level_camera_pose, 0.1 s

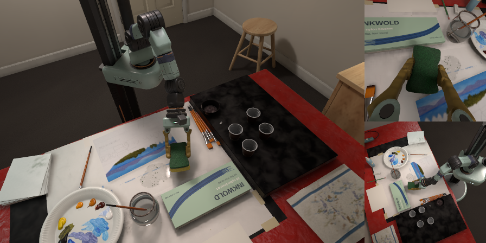R -57 657 443, 0 70 -72, -100 0 -1, 47. Camera 721, -5 75 66, 100 7 0
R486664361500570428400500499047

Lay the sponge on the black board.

R479669358495570429400500507046
